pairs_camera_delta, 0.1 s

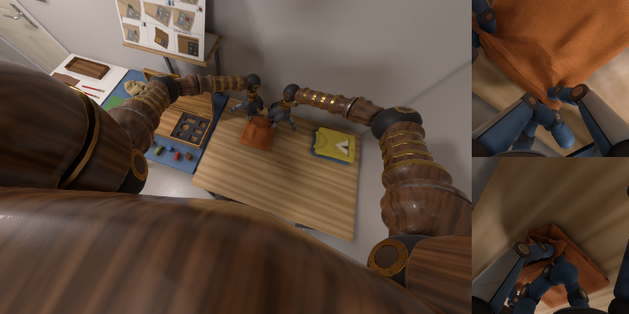R 242 -220 1027, -10 32 94, -33 88 -34, 2, tips 0 -6 176, 140 0 161, 0 16 180, 26 0 113. L 106 -261 1039, 8 38 92, -33 88 -34, 2, tips 0 6 176, -26 0 114, 1 -16 181, -140 0 160. Base. Head 18 69. Camera 933, 0 -36 -93

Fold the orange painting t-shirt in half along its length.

R: position x=+0 y=+2 z=+5 grip=-2 thumb thumb_x=+0 thumb_y=+4 thumb_z=-2 index index_x=+0 index_y=+0 index_z=+0 middle middle_x=+0 middle_y=-10 middle_z=-5 ring ring_x=+0 ring_y=+0 ring_z=+1 | L: position x=+0 y=+1 z=+0 rotation rx=+0.3 ry=+0.0 rz=+0.0 grip=-2 thumb thumb_x=+0 thumb_y=-5 thumb_z=-3 index index_x=+0 index_y=+0 index_z=+0 middle middle_x=-1 middle_y=+11 middle_z=-6 ring ring_x=+0 ring_y=+0 ring_z=+0 | base forward=+0 left=+0 turn_left=+0.0
